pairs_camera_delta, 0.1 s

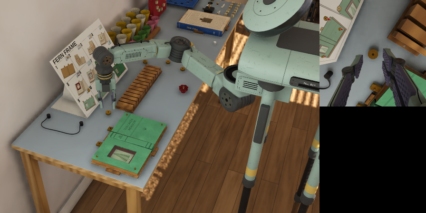R -232 -12 1846, -1 78 63, 99 -8 11, 38. Base. Camera 1220, 1 -77 -63

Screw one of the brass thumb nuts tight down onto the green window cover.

position x=+0 y=+4 z=+3 rotation rx=+0.0 ry=+0.1 rz=+0.1
